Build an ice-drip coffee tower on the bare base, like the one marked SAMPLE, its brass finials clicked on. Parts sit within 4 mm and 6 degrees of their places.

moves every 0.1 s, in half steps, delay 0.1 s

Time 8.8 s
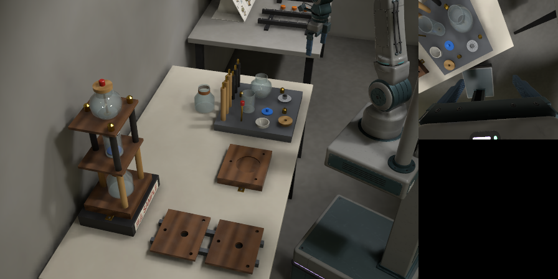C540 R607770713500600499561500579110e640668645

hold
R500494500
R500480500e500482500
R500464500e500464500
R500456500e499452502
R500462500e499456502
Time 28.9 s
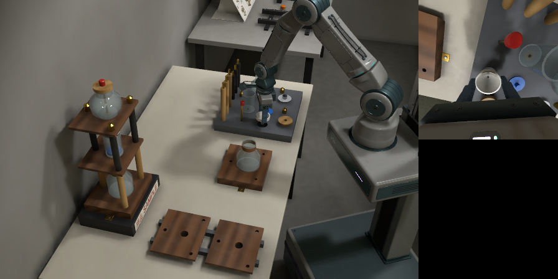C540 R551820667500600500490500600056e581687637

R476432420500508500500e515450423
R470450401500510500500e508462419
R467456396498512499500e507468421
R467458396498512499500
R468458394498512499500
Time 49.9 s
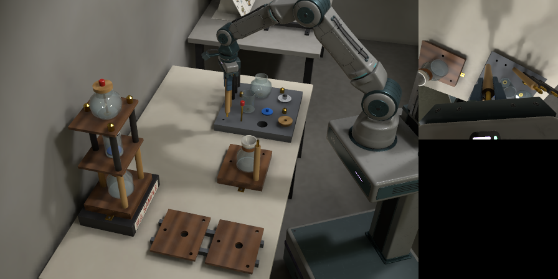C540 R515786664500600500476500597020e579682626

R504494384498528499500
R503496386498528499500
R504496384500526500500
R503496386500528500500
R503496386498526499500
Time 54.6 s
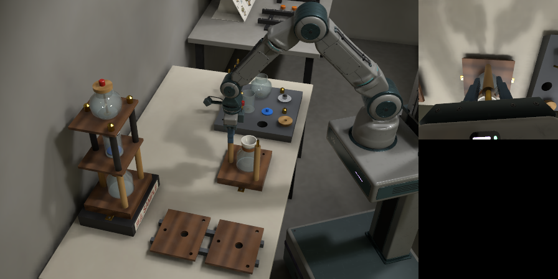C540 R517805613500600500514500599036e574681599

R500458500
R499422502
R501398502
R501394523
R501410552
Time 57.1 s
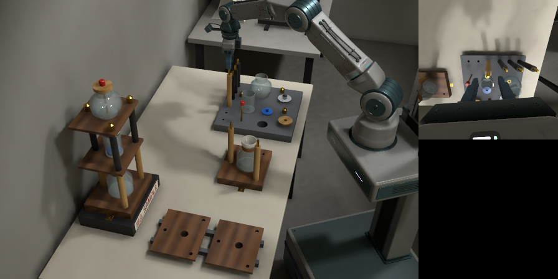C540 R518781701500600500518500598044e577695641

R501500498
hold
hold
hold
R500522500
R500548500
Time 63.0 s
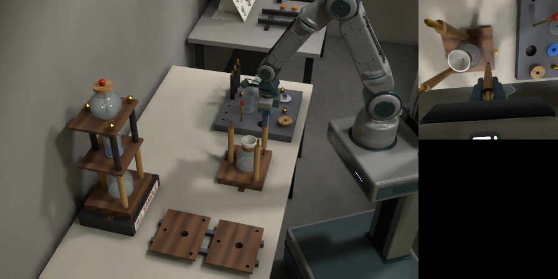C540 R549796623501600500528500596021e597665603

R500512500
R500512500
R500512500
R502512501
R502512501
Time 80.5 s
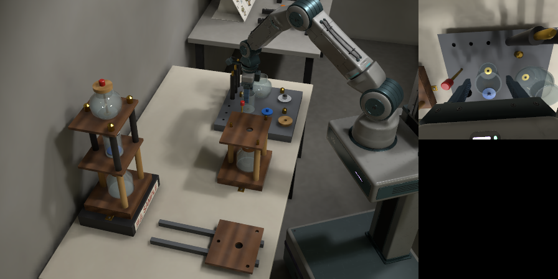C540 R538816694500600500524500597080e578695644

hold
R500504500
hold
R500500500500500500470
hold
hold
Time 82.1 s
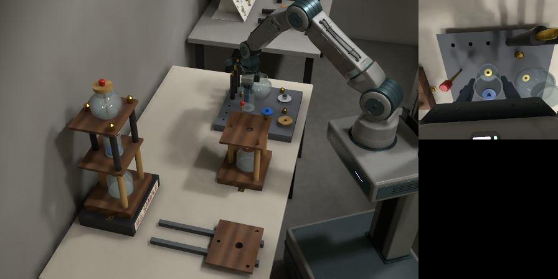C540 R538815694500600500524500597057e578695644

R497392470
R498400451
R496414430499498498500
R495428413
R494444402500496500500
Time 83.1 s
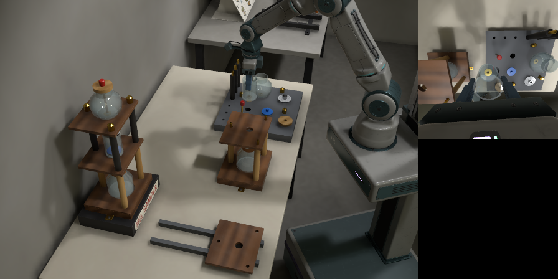C540 R536778660500600500519500598057e594669616

R493460393500494500500
R493460393500494500500
R493458393498494499500
R495458394498494499500
R494460396
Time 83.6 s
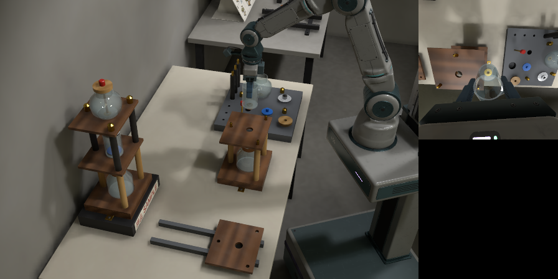C540 R535768633500600500515500599057e604662605

R494466398500496500500
R495496415
R496528436
R498544466499498498500
R498536487
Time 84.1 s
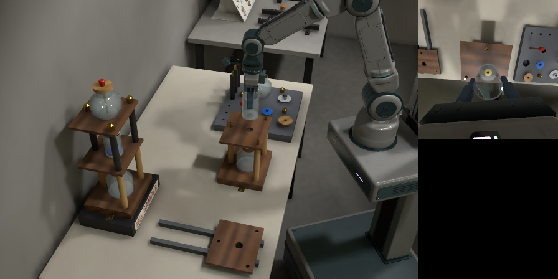C540 R534765610500600500512500599057e608660598

R500522500
hold
hold
R500500500
hold
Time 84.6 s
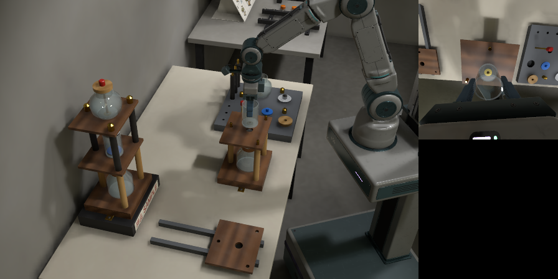C540 R533770609501600500511500599057e605661598

R500500500
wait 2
R500500500
R502504501499500502500
R502508501501500502500
R502510501
R500510500
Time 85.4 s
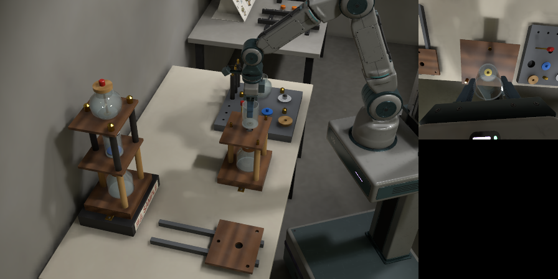C540 R534771609500600500511500599057e605661598

R500512500
R500510500
R500510500
R500510500
R500512500
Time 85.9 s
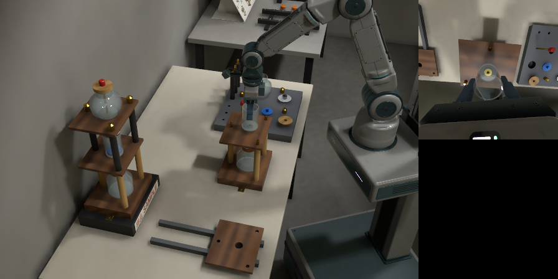C540 R534774609500600500511500599057e603662598

R500510500
R500510500
R500508500
R500508500
R500506500
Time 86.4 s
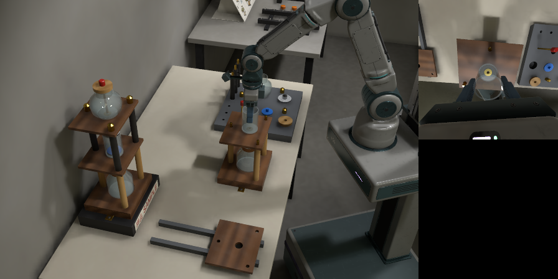C540 R534776609500600500511500599057e602663598

hold
hold
R500504500500500500515
hold
hold
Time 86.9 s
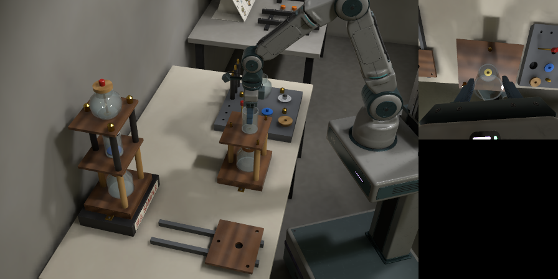C540 R534777609500600501511499599072e601663598

hold
R502496501
R500476500
R501450502
R505424516
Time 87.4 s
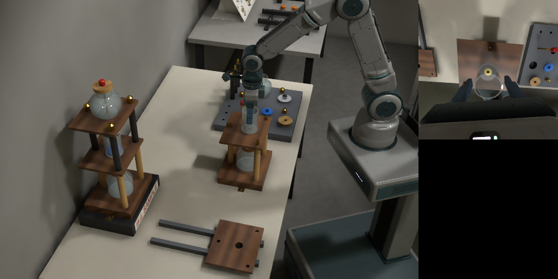C540 R534775609500600501511499599072e602662598

R512418535
R520458565500504500500
R528508588500506500500
R531548597500508500500
R530558599500508500462
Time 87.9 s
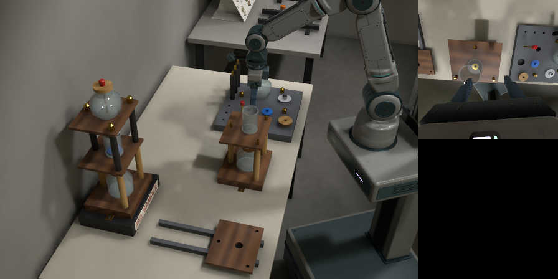C540 R538766623500600500514500599072e610659600

R532560595500508500500
R529560597500508500500
R531560597500508500500
R531560597501510498500
R531560597501510498500
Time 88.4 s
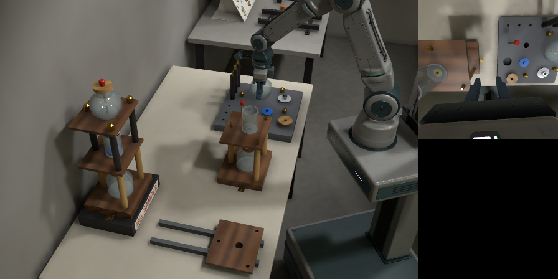C540 R545781647500600500521500598034e602663609

R530560595500508500500
R530560595502508501500
R530558595502508501500
R530560595500508500500
R528562592500508500500
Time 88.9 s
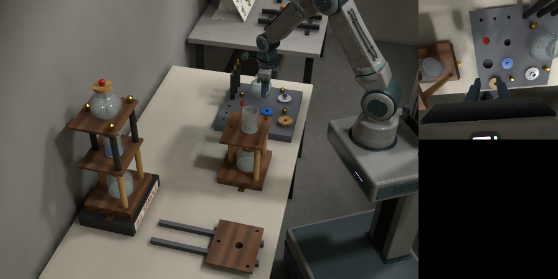C540 R553796671500600500528500596034e593671624

R526566579
R521572563
R514580542
R508584528
R502568513
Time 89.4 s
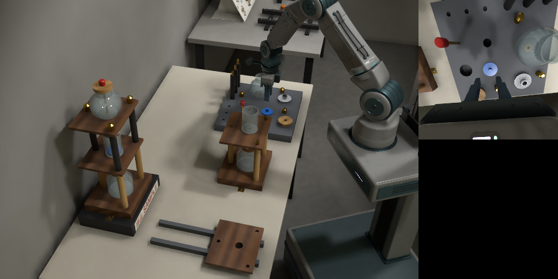C540 R558814687500600499531500595034e588684641

R500546506
R500524500
hold
R501502498
R500500500
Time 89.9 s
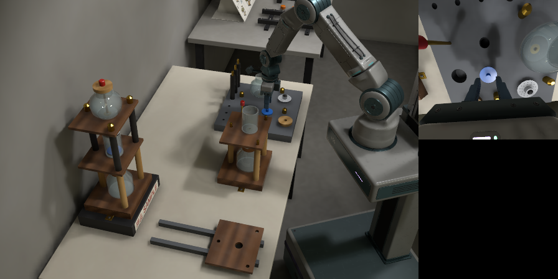C540 R558823688500600500531500595034e584691646

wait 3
R500518500
R500536500
R500540500
R500528500
R500514500
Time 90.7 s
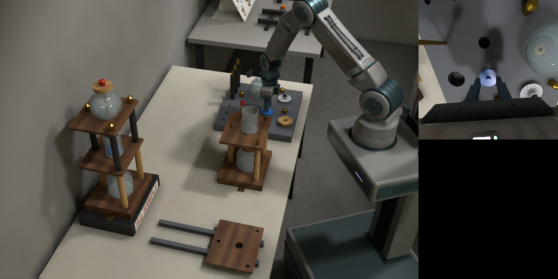C540 R558828688500600500531500595034e583694649

hold
hold
R500500500500502500473
hold
R500500500500500500500
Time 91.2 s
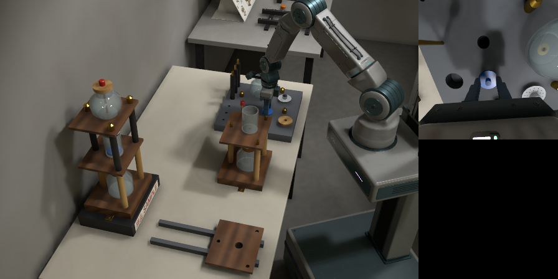C540 R558830688500600500532500595034e582696649

hold
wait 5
R501500498500500500495
hold
hold
hold
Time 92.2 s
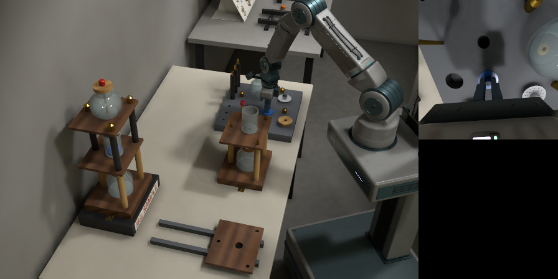C540 R558830688500600500531500595011e582696649

R500476500
R499450498
R496418486
R492404470
R484402451
R479412433500498500500
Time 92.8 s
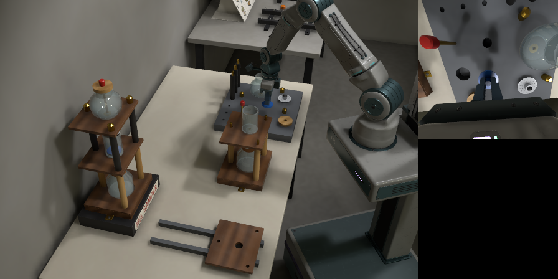C540 R557816685500600500531500595011e586686642

R474422419500494500500
R472428412498492499500
R471432410498492499500
R472434412498494499500
R472432412500494500500
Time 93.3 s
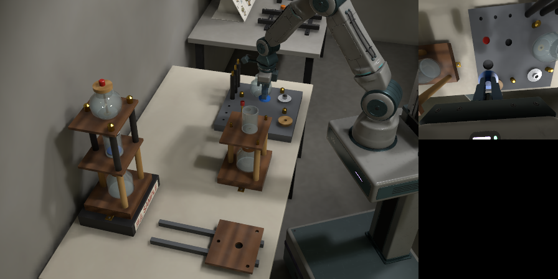C540 R551796666500600500527500596011e592672624

R473432410500492500500
R472432408498492499500
R471434410498492499500
R470432412498492499500
R473432410501492498500
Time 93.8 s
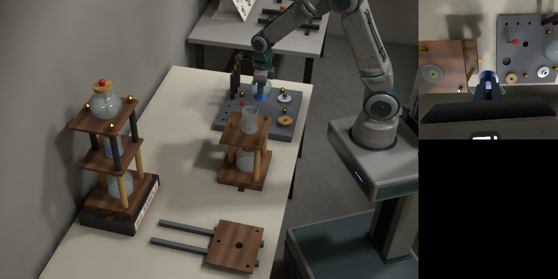C540 R544779644500600500521500598011e602663609

R473432410501492498500
R471434410498492499500
R470434412498492499500
R472440414498492499500
R477470424
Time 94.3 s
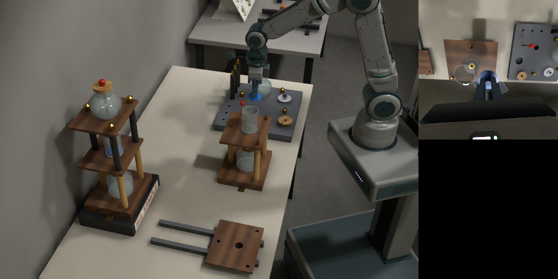C540 R537763621501600500514500599011e610659600

R481506440
R488530465
R494534486
R501524498
hold
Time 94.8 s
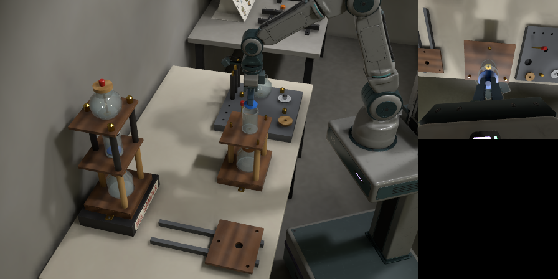C540 R533763608501600500512500599011e609660598

R499502502
hold
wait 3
R500502500
R502506501
R502510501
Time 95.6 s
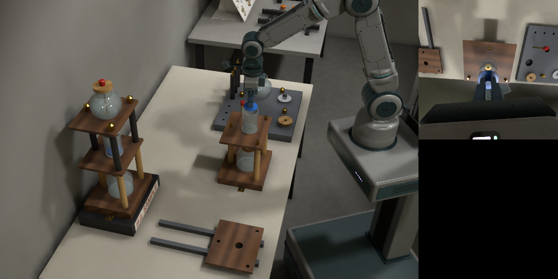C540 R534764609501600500512500599011e608660598

R500512500501500502500
R500512500
R501512498
R500512500
R500512500
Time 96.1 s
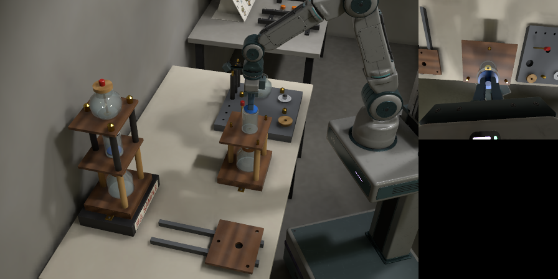C540 R534767609500600500512500599011e607660598

R500512500
R500512500
R500512500
R500512500
R500512500
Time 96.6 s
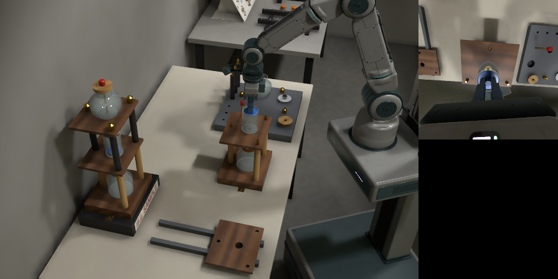C540 R534770609500600500512500599011e605661598

R500512500
R500512500
R502510501
R500510500
R500512500
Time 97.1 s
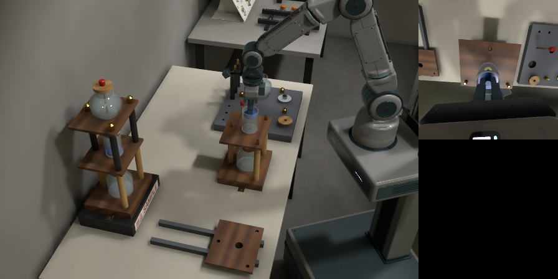C540 R534773609500600500512500599011e604662598

R500512500
R500512500
R500512500
R500512500
R500512500
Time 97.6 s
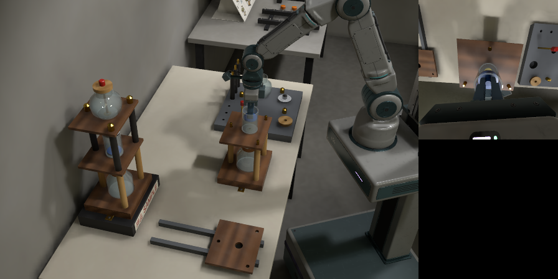C540 R534776609500600500512500599011e602662598

R500510500
R500512500
R500512500
R500512500
R500512500
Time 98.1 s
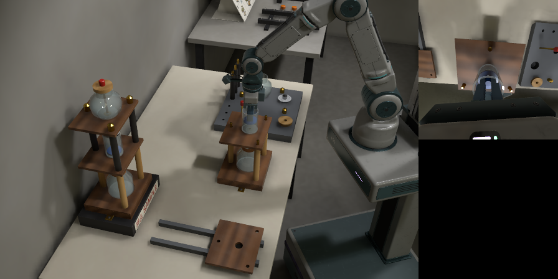C540 R534779609500600500512500599011e600663598

R500512500
R500512500
R500512500
R500512500
R500512500
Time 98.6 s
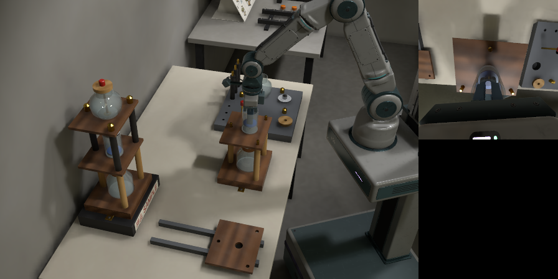C540 R534782609500600500512500599011e598664598

R500510500
R500510500
R500512500
R500512500
R500512500
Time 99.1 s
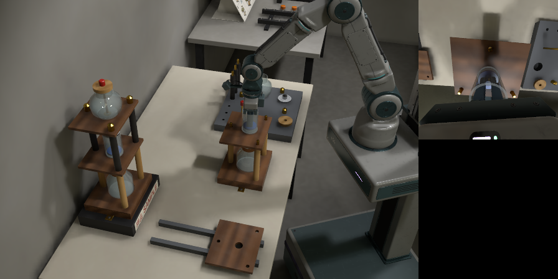C540 R534785609500600500512500599011e596665598

R500510500
R499510502
hold
R500500500
hold
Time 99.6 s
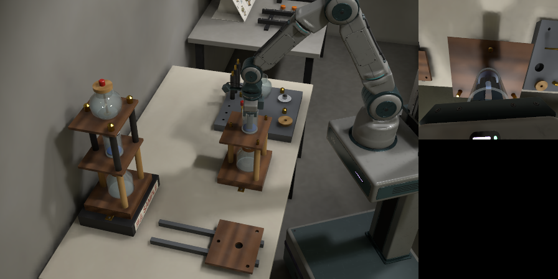C540 R534788609500600500512500599011e595666598

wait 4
R500500500500500500510
R502500501500500500503
hold
R500490500
R500476500
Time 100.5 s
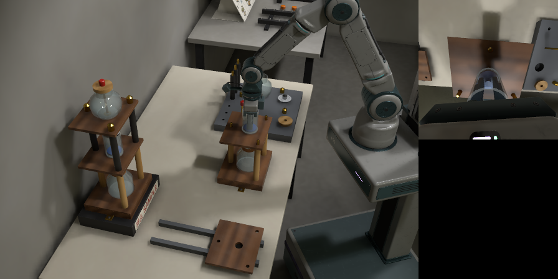C540 R534787609500600500512500599019e595666598

R500462500500500500495
R502456501
R500456500
R500458500
R500456500
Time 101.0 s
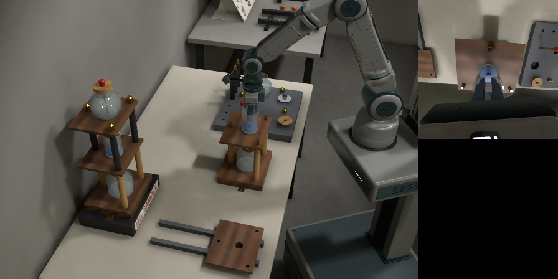C540 R534778609500600500512500599014e600663598

R500456500
R501444502
R504430507
R516442536
R532476573500502500500
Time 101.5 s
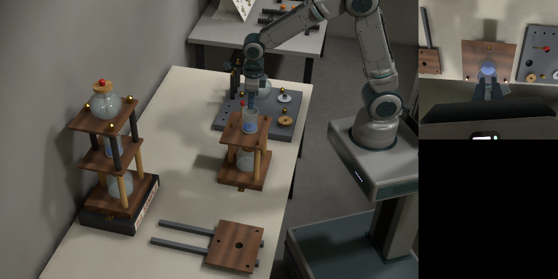C540 R534764610500600500512500599014e608660598

R544508601501504498500
R548520609500506500530
R549524607500506500500
R551526606500506500500
R549528607
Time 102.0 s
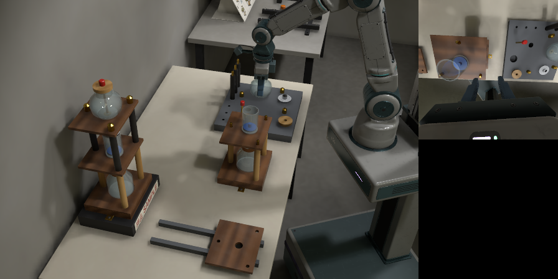C540 R545766634500600500516500599044e612659603

R548532604501504498500
R546536604502506501500
R547542600502506501500
R547548600502506501500
R544554597501506498500
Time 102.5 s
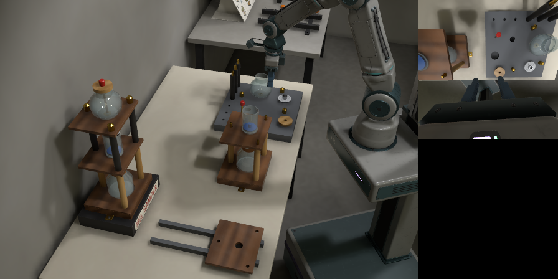C540 R557775660500600500520500598044e608661612

R542560594501506498500
R541562592500506500500
R542564590
R540568589502504501500
R540570588502506501500
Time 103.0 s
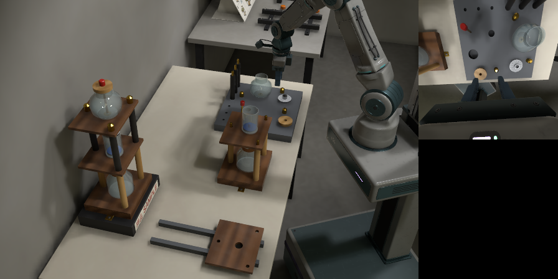C540 R567791683500600499524501597044e600669627

R541570586502506501500
R541568586502506501500
R539570583
R531574570500504500500
R524578553
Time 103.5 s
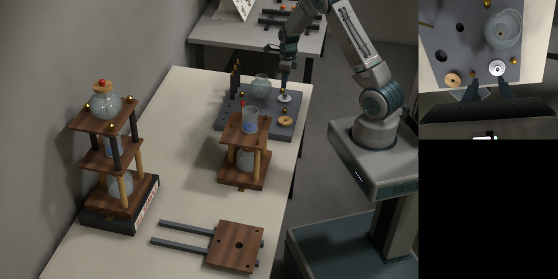C540 R577808705500600500528500596044e596682647

R512570529
R507552512
R499530502502500501500
R500514500
hold
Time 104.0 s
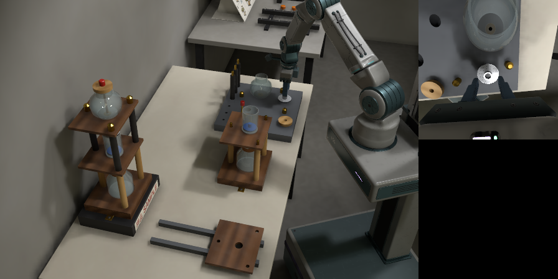C540 R579822710500600500529500596044e595693658

hold
hold
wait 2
R496514501
R493528502
R496532501
